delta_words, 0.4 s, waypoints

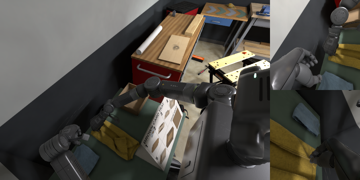R -279 861 378, -21 97 8, -70 -9 -71, 0, tips 17 42 126, 23 53 126, 8 49 127, -13 47 122, -28 49 110. L -316 676 248, 0 100 0, 28 0 -96, 35, tips 15 -22 125, 21 -72 125, 4 -72 125, -12 -73 122, -28 -75 109. Base. Camera 1689, -2 76 65, 100 2 0

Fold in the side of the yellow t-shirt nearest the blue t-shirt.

R up 2 away 1 tipaway 0t499499498i498502499m496504498r500505500l500507500 L right 0 close 1t500500500i500500500m500500500r500500500l500500500 B500500500
